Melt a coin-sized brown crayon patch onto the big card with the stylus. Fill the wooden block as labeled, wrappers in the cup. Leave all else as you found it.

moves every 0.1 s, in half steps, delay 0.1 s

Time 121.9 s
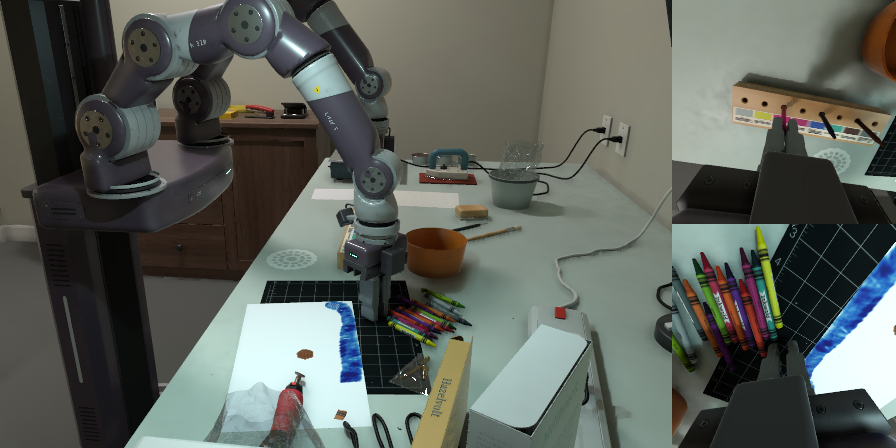C520 R514609438500600500426500433012e471498451 L518586531500600500486500401007e471479547

hold
hold
hold
R498498500 L500506500
L500514500
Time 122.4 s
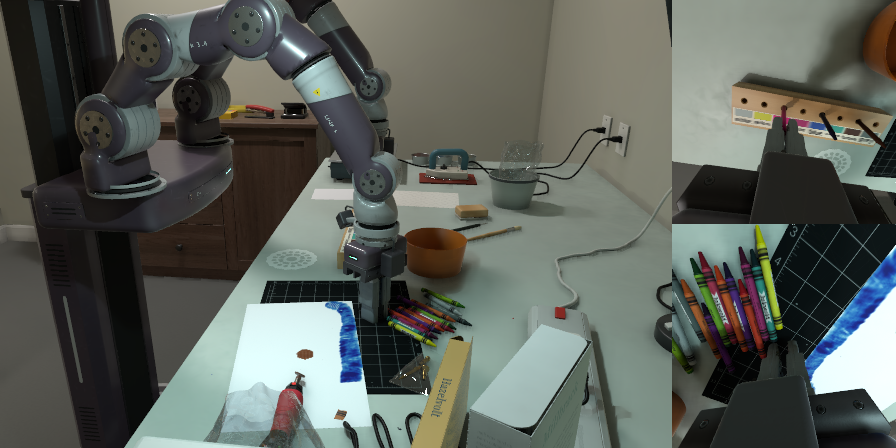C520 R514609438500600500426500433012e471498451 L518587531500600500486500401007e471480547

R505496495 L498518500
R509496487 L498516500500500500509
R513498485 L498508500
R513498485 L498498500
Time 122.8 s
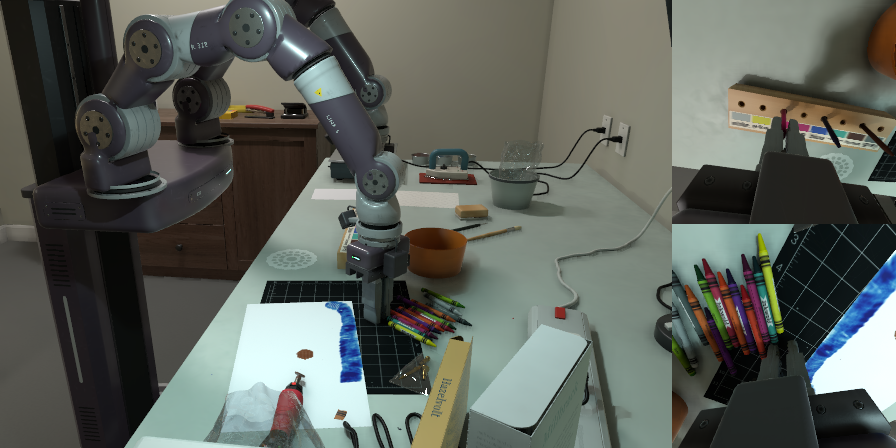C520 R515609436500600500426500432012e472500450 L518591531500600500486500401016e473482546

R513498485 L496480501
R511498487500500498494 L499462502
R506498492 L499454502
L498458500
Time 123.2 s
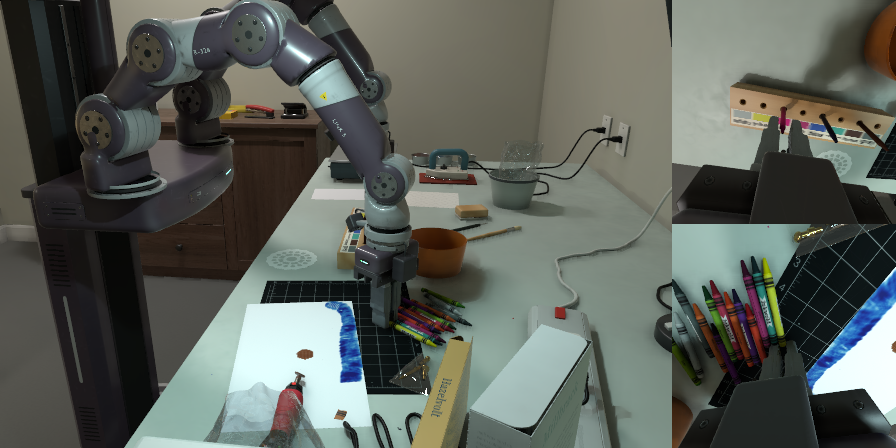C520 R518609433500600500426500432007e473501449 L518586531500600500486500401016e470478547

R500498500500500500500 L498474500
hold
hold
R499498502
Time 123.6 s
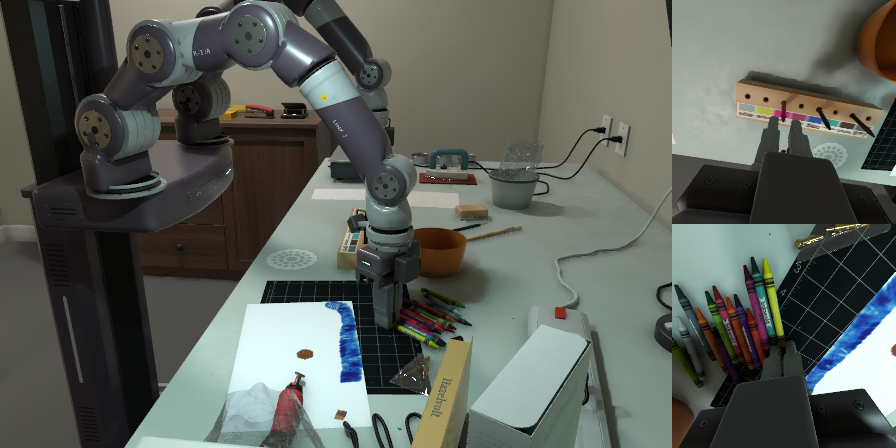C520 R519609433500600500426500432007e473501449 L518581531500600500486500401016e469477548

hold
R499494502
R499476502
R497456503502496500500
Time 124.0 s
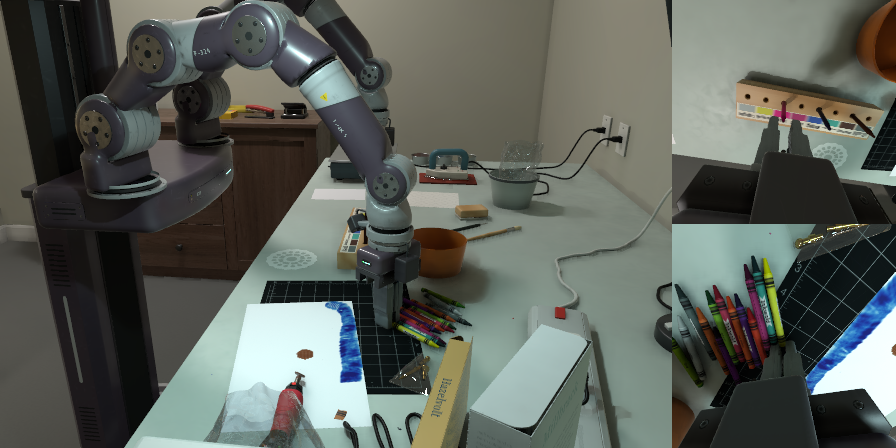C520 R519608433500600500426500432007e472500449 L518581531500600500486500401016e469477548

R490456511504488499500
R484468518508478498500
R477484526510470498500
R476490528512466497500
